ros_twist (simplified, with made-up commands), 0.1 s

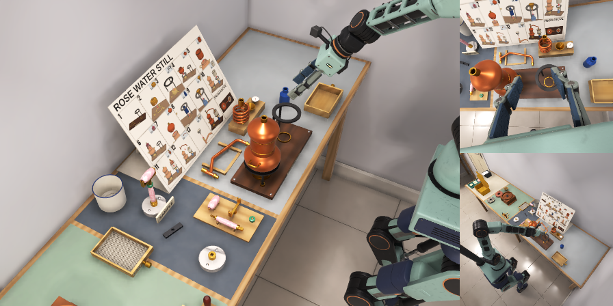R 529 -91 279, 56 10 -82, 19 -98 0, 64. Base. Camera 178 962 1167, 33 -59 -74, -88 -48 -1

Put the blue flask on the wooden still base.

twist: {linear: {x: 0.056, y: -0.192, z: -0.117}, angular: {x: 0.03, y: -0.19, z: -0.25}}
gripper: {position: 0.064}
cmd_vel: {linear: {x: 0.000, y: 0.000}, angular: {z: 0.00}}
